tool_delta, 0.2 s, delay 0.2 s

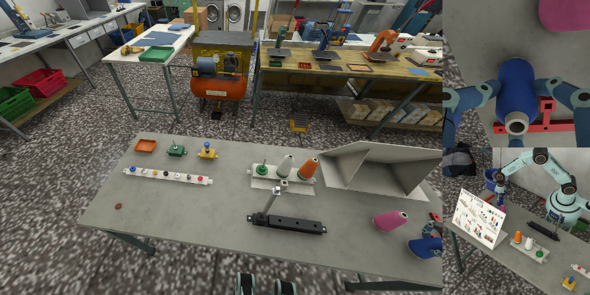R 695 602 104, 1 100 0, 75 -1 67, 39, tips 0 -27 146, 24 14 146, -24 13 146. Base. Camera 1483, 0 76 65, 100 0 0

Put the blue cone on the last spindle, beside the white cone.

R504498471500500500485t500509497i487492495m513493495 B500500500
